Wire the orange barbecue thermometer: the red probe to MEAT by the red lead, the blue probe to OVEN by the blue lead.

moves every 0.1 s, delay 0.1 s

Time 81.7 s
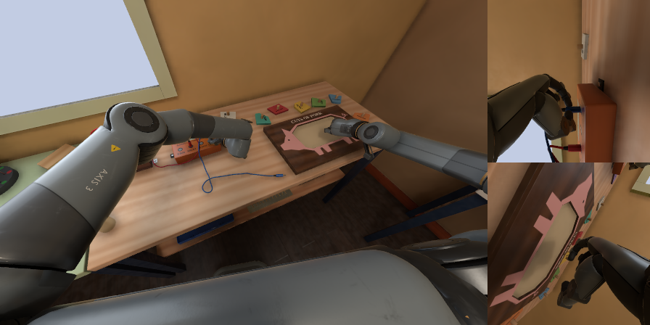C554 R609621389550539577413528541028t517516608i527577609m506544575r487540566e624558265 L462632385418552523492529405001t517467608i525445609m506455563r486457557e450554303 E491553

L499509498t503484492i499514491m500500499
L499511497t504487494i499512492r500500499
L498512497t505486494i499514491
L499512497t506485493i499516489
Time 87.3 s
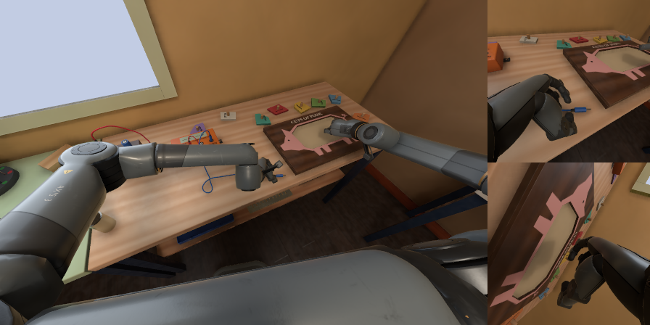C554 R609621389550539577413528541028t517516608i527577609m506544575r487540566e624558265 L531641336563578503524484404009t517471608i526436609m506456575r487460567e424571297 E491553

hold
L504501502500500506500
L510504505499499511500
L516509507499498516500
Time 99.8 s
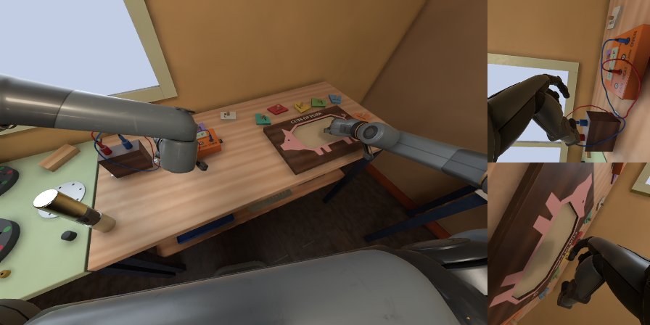C554 R609621389550539577413528541028t517516608i527577609m506544575r487540566e624558266 L436596338428565523496529404027t517484608i527423609m506457575r487460566e399521281 E491553

L521501482499508496500
L508501493
hold
R500500500 L499500500
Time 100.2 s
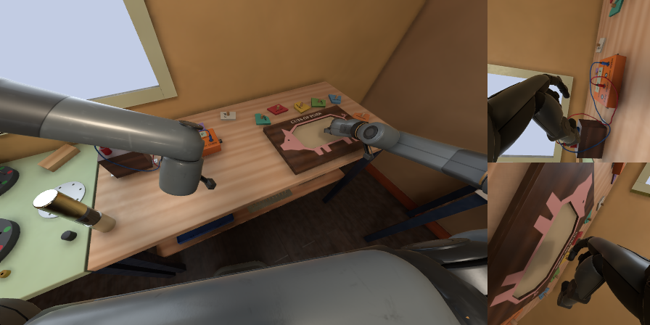C554 R609621389550539577413528541028t517516608i527577609m506544575r487540566e624558265 L446596330435570530486528405027t517484608i527423609m506457575r487460566e399520281 E491553

hold
hold
hold
L500500500
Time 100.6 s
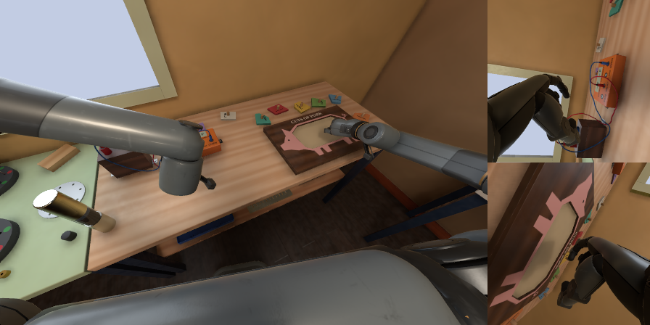C554 R609621389550539577413528541028t517516608i527577609m506544575r487540566e624558265 L446596330435570530486528405027t517484608i527423609m506457575r487460566e399519280 E491553

hold
hold
hold
hold
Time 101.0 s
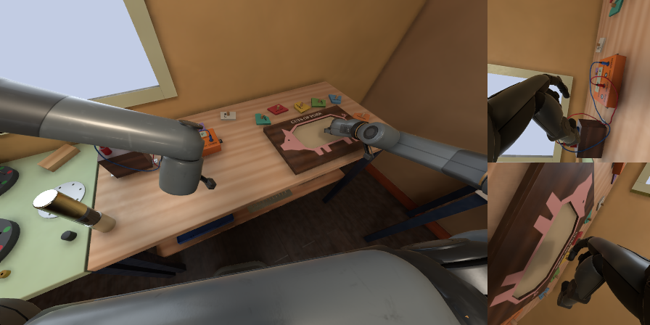C554 R609621389550539577413528541028t517516608i527577609m506544575r487540566e624558265 L446596330435570530486528405027t517484608i527423609m506457575r487460566e399519280 E491553

hold
hold
hold
hold
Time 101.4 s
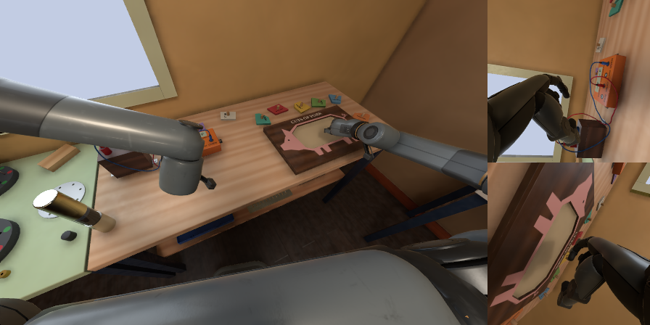C554 R609621389550539577413528541028t517516608i527577609m506544575r487540566e624558265 L446596330435570530486528405027t517484608i527423609m506457575r487460566e399519281 E491553

done
